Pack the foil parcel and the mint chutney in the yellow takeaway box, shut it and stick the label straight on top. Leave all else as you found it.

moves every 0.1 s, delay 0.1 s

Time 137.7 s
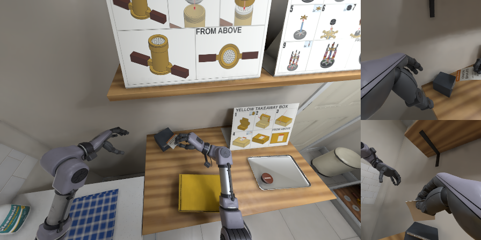C549 R494647330411544512466418546000t515542623i521552625m505558624r488543555l472540551e547654236 L430630321550584522504523403079t515501624i525406626m505406625r485406622l463410609e393643221 E500550

B449509476
B443510473
B439510471
B435511468
B434512468
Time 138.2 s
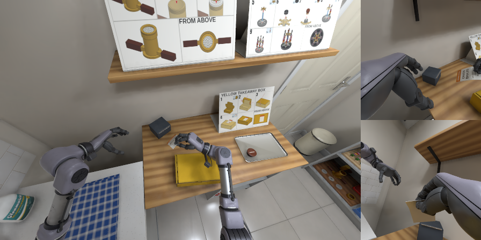C550 R496644326411544514467418547000t515542623i521552625m505558624r488543555l472540551e549651234 L433627319551584521502523403079t515501624i525406626m505406625r485406622l463410609e395640221 E500550

B435512469
B438511471
B445510473
B452508477
B461506481
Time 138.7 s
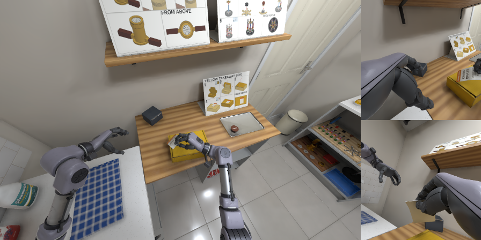C550 R496645326411544513467418547000t515542623i521552625m505558624r488543555l472540551e549651234 L432627319551584521503522403079t515501624i525406626m505406625r485406622l463410609e395640221 E500550

B470505485
B481503490
Rt502506499 B492501496
hold
hold
